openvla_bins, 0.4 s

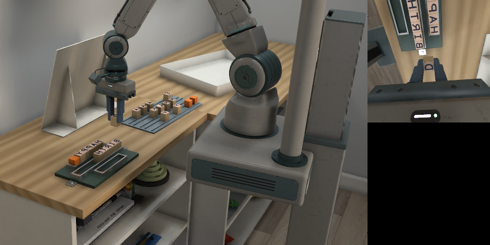R -204 -16 1506, -6 91 40, -88 -24 41, 21. Base. Camera 1505, 5 -91 -40

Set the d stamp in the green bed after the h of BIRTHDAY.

101 162 58 128 125 127 28 128 128 128
